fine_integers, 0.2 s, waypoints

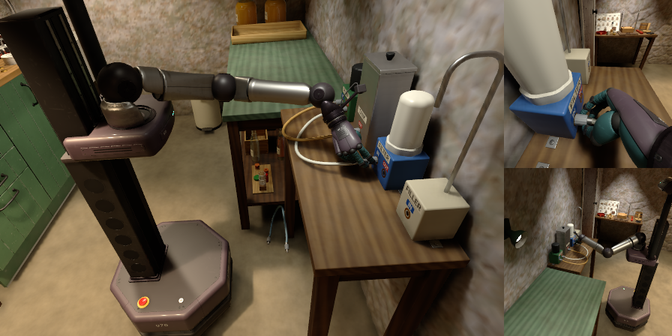R 752 -96 848, 61 -9 -79, -14 -99 0, 10, tips 10 33 123, 26 60 126, 5 56 125, -10 42 57, -22 41 51. Base. Camera 434 -797 1402, -3 78 -62, 100 -2 -7
75182,-9647,84776,29159,-2068,10074,977,1005,3319,12295,2580,6014,12569,481,5578,12487,-1031,4157,5651,-2168,4129,5102,0,0,0

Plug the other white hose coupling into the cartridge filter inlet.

76356,-9051,85030,28982,-2575,10158,0,2159,7768,9809,1890,3428,11421,394,3330,11153,-1016,4349,5563,-2160,4216,5111,13,-7,-2
